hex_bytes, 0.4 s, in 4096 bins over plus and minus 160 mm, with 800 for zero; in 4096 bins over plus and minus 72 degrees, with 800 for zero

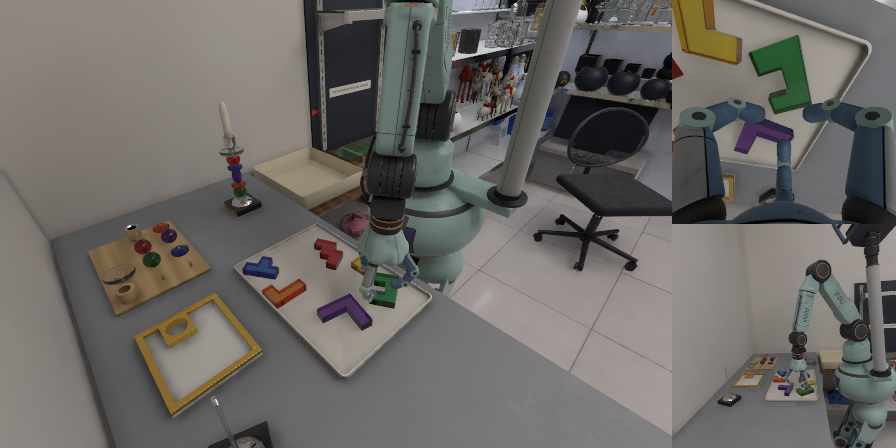R 81 489 473, -3 100 -4, 47 -2 -88, 46, tips 0 -31 133, 27 15 133, -27 15 133. Base. Camera 542, -1 57 82, 100 2 0

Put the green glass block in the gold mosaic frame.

8EE85186881983076DAD1800800800800800800800800800800800800
